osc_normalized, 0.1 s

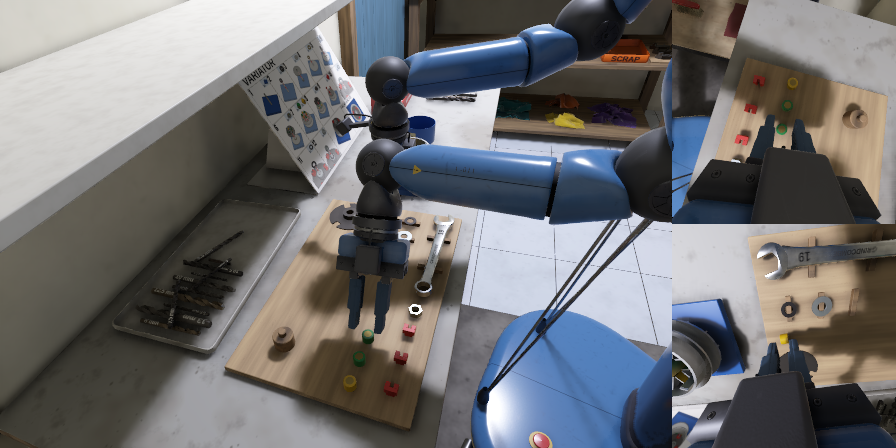R 479 91 70, 0 0 -100, -28 96 0, 16. L 372 371 54, -16 55 -82, 96 27 0, 27. Base. Camera 164 693 544, 47 -62 -62, -84 -54 -9

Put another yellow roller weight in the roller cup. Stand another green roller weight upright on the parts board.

[-0.005, -0.004, -0.033, -0.001, 0.001, 0.023, 0.65, -0.001, -0.002, -0.022, 0.000, 0.000, 0.000, 0.43, 0.000, 0.000, 0.000]
